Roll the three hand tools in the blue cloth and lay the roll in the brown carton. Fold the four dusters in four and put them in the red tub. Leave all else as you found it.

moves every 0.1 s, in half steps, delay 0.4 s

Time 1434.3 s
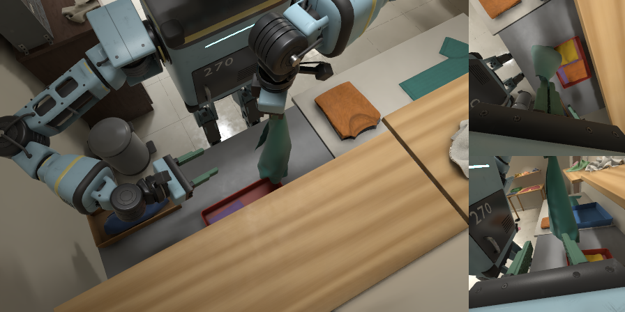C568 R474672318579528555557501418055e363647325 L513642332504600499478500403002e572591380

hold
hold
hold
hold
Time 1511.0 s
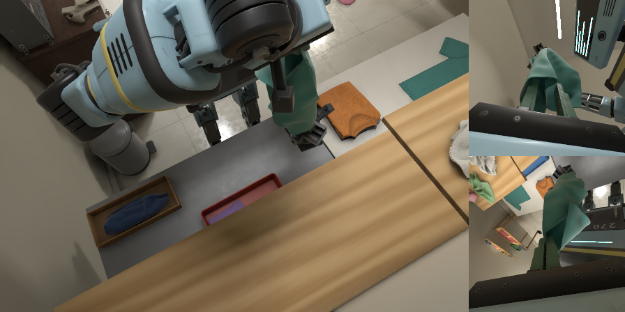C568 R520590334539578550414550490002e436592313 L528646336472405486424513564030e536721417

hold
L500500500500500500494
hold
L500500500500500500494
hold
L500500500500500500496
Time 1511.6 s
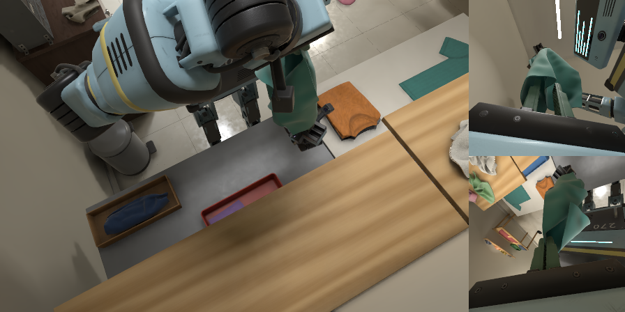C568 R520590334539578550414550490002e436592313 L528646336472405486424513564024e536721417

hold
L500500500500500500497
hold
hold
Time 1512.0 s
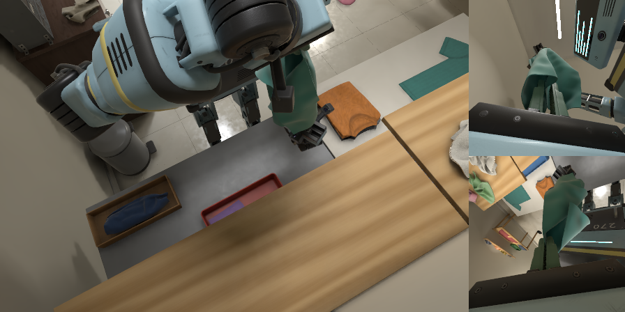C568 R520590334539578550414550490002e436592313 L528646336472405486424513564012e536721417

hold
hold
hold
hold
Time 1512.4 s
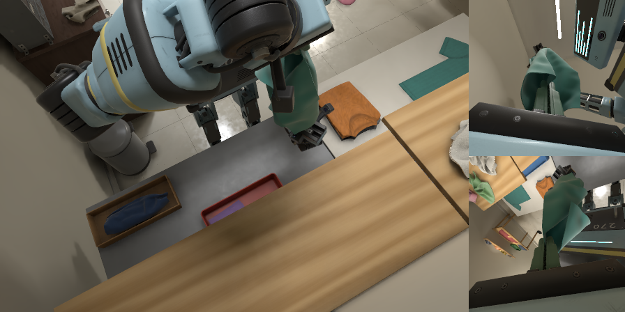C568 R520590334539578550414550490002e436592313 L528646336472405486424513564002e536721417

hold
hold
R488504498496504499500 L502500504506512500500e502502504
R478508495490508497500 L502500507510524498500e502502507
